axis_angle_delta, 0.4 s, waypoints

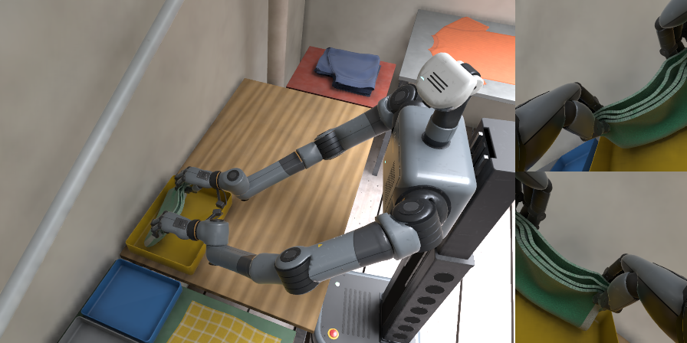R 787 -36 110, 62 -4 -78, 78 -5 62, 6, tips 17 36 124, 25 59 126, 6 59 125, -13 53 121. L 796 143 117, 63 -3 -78, -77 4 -63, 6, tips 17 -35 124, 24 -58 126, 6 -57 126, -13 -49 121. Base. Camera 335 795 1234, 14 -65 -75, -98 -20 0

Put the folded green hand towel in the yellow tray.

right position: -1.1 0.2 -1.0; rotation: -0.11 0.45 -0.89 1.1; gripper: 0.0; thumb: 0.4 3.1 -1.4; index: -0.2 -2.0 -0.8; middle: 0.0 -1.0 -0.4; ring: 0.0 -0.3 -0.1
left position: -0.7 0.2 -1.0; rotation: 0.00 0.04 -1.00 1.0; gripper: 0.0; thumb: 0.4 -3.2 -1.5; index: -0.2 2.1 -0.9; middle: 0.0 1.2 -0.6; ring: 0.1 0.1 0.0
base: 0.0 0.0 0.0
